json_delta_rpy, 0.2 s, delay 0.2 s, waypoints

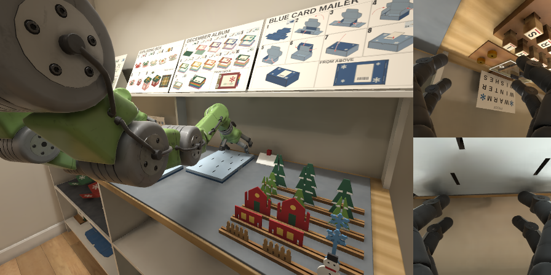R 805 -19 49, 70 0 -71, 0 100 0, 85, tips 17 -48 146, 18 53 146, -18 50 147, -18 -50 147. L 608 424 115, 59 25 -77, -52 84 -12, 85, tips 18 50 147, 18 -51 146, -18 -51 146, -18 51 146. Base. Camera 35 -446 348, 75 61 -27, 62 -78 -5

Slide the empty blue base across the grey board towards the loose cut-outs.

{"right": {"position": {"x": -34.7, "y": -1.5, "z": -19.7}, "rotation": {"roll": -0.4, "pitch": 5.6, "yaw": 0.0}, "thumb": {"thumb_x": 2.8, "thumb_y": -3.8, "thumb_z": -0.5}, "index": {"index_x": 0.0, "index_y": -4.0, "index_z": 0.0}, "middle": {"middle_x": 0.0, "middle_y": 0.7, "middle_z": 0.0}, "ring": {"ring_x": 0.0, "ring_y": -0.7, "ring_z": 0.0}}, "left": {"position": {"x": 0.2, "y": -0.3, "z": -0.4}, "rotation": {"roll": 0.1, "pitch": 0.0, "yaw": -0.1}, "grip": 0.66, "thumb": {"thumb_x": -0.2, "thumb_y": -0.8, "thumb_z": -0.3}, "index": {"index_x": 0.0, "index_y": 0.7, "index_z": 0.5}, "middle": {"middle_x": 0.0, "middle_y": 0.7, "middle_z": 0.5}, "ring": {"ring_x": 0.0, "ring_y": -0.7, "ring_z": 0.5}}, "base": {"forward": 0.4, "left": 0.4, "turn_left": 0.0}}
